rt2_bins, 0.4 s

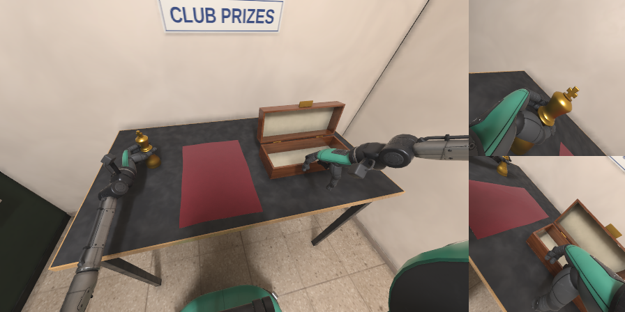R 402 -364 106, 0 0 -100, 94 34 0, 78, tips 15 0 124, 24 93 126, 6 93 125, -10 40 66, -22 39 59. L 672 215 82, 69 -70 -18, -71 -70 -1, 15, tips 15 -31 125, 24 -66 126, 6 -57 126, -10 -40 66, -21 -39 60. Base. Camera 139 -17 518, 69 -16 -70, -19 -98 2

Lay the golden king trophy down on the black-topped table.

0 128 128 128 128 128 128 47 128 128 128 128 128 128 128 128 128 128 128 128 128 128 128 122 116 150 145 139 123 237 128 124 127 128 131 127 128 130 127 128 129 127 128 128 128 128 128 128
